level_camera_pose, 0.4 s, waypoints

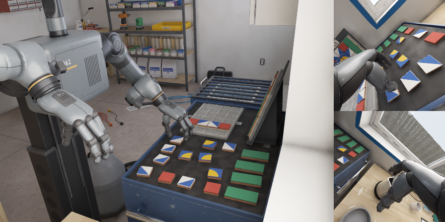R -204 325 545, 0 100 0, 90 0 -45, 96, tips 17 -13 122, 29 106 123, 6 107 125, -18 107 121. L 3 542 946, 11 99 -3, -86 11 49, 54, tips 16 -11 124, 27 -82 125, 6 -82 125, -13 -40 67. Base. Camera 597, -3 42 91, 100 7 0
R449581386500600500590500455096t500500500i500500500m500500500r500500500 L501635487511599497414511549054t500500500i500500500m500500500r500500500 B500500500

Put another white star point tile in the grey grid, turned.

L486638467503600500415503553054r500500499
